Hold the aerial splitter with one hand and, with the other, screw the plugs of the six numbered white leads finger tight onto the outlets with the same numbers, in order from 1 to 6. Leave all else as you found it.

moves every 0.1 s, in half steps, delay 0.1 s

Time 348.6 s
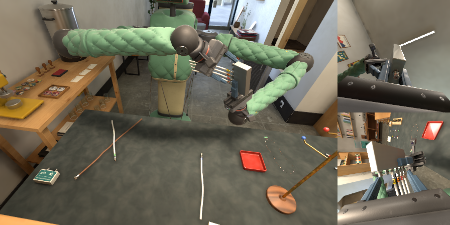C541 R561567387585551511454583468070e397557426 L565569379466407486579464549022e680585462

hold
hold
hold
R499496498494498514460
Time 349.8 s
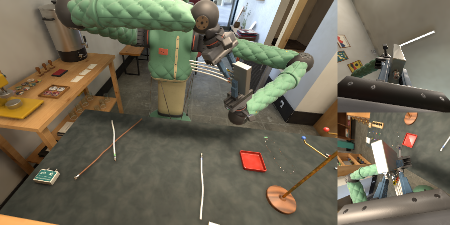C541 R561568386560580498428553455030e409528431 L565569379466407486579464549022e680585462

R496498501479502534500
R494496502479502534500
R494496502481502531500
R494496502487500519500
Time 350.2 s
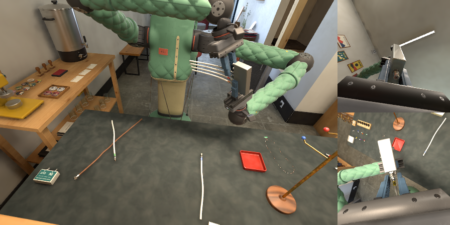C541 R560568386537591483418524449021e420514436 L565569379466407486579464549022e680585462

R496496501494500508500
R496498501
hold
hold
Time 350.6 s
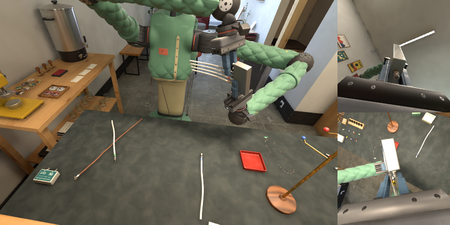C541 R560568385529593478416514448021e424509438 L565569379466407486579464549022e680585462

hold
R499496504500500500479
hold
hold
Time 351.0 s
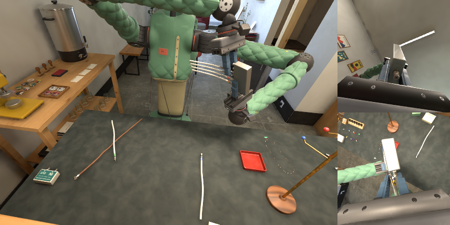C541 R560568386529593478416514448021e424509438 L566569379466407486579464549022e680585462

hold
hold
hold
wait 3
R499496503507500487500
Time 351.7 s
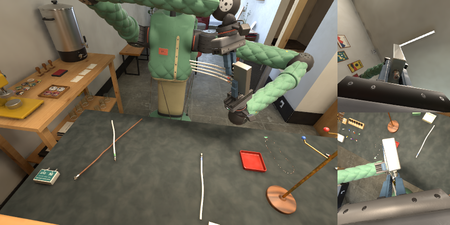C541 R560568386529593478416514448011e424509438 L565569379466407486579464549022e680585462

R499496503515500474500e466556473
R497498503521498466500 Le495496491
R499496504521498466500
R502496506521500466500
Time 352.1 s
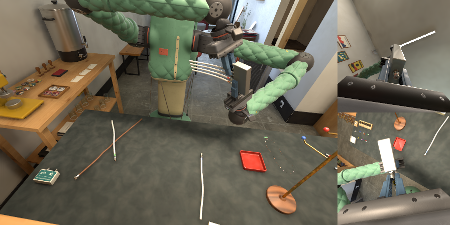C541 R560568386545588488420534450011e417517435 L565569379465407485579463549022e680585462

R502496506521500466500
R502496506521498466500
R501494504521498466500
R501494504520498464500
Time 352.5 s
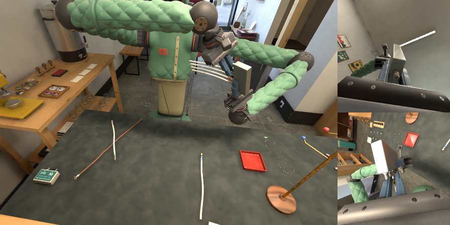C541 R561568386562578499430555455011e408532430 L565569379465407485579463549022e680584462

R499494504520500464500
R499496504521500466500
R499494504519498469500
R501496504512498479500
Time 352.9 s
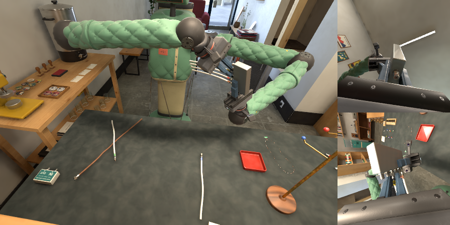C541 R561567386580559510448578466011e400550426 L565569379466407486579463549022e680584462

R499496504505500490500
hold
hold
hold
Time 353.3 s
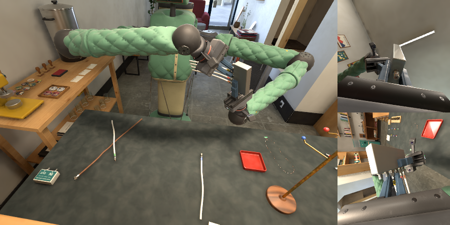C541 R561567387584553513453582469011e399557425 L565569380466407486579464549022e680584462

R498496501500500500515
hold
hold
hold
hold
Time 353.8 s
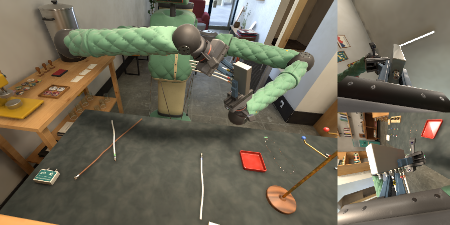C541 R561567386584553513453582469011e399557425 L565569379466407486579464549022e680584462

hold
hold
hold
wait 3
R475486500499500498496
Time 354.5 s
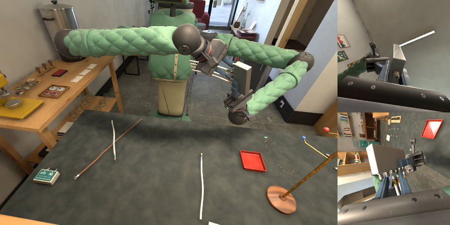C541 R561567386584553513453582469026e399557425 L565569379466407486579464549022e680584462

R450474493
R422466481
R410472474
R401490464499500504500e455518516
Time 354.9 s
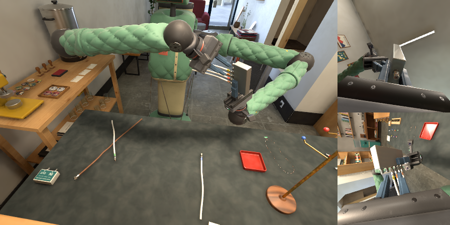C541 R553563384584552513454583468022e392558427 L565569379466407486579464549022e680584462

R401512460498500507500e455516518
R404536463496502514500e458510520
R407556473493504519500
R409568478491504524500
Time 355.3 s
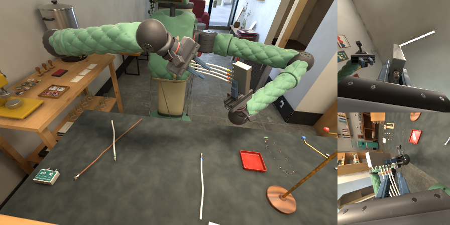C541 R533566376582556511449580468022e381560433 L565569379466407486579464549022e680584462

R407574479489506526500
R410578480490506528500
R409576478490506528500
R407578479490504528500
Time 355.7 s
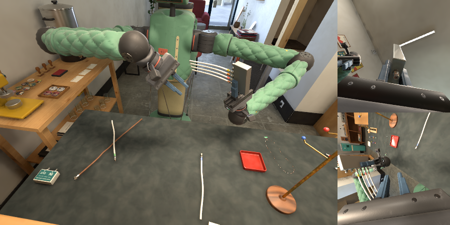C541 R515581371571570504435568465022e371559439 L565569379466407486579464549022e680584462

R409574478491504526500e474498519
R405578480490506528500
R408574481490506528500
R408574481490506528500
